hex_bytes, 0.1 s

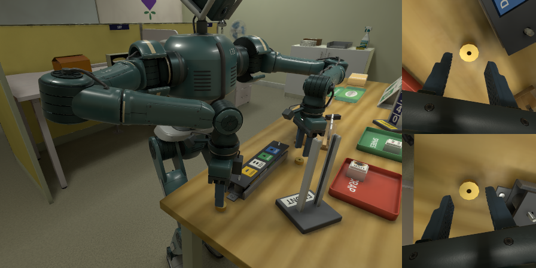R 50 389 439, 0 100 0, 24 0 97, 44. L 334 379 646, 0 100 1, -7 -1 100, 44. Base. Camera 1266, 0 45 89, 100 0 0

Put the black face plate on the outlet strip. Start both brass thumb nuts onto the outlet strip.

8008008008008008009AB80080082A7F98037AC98B800800800
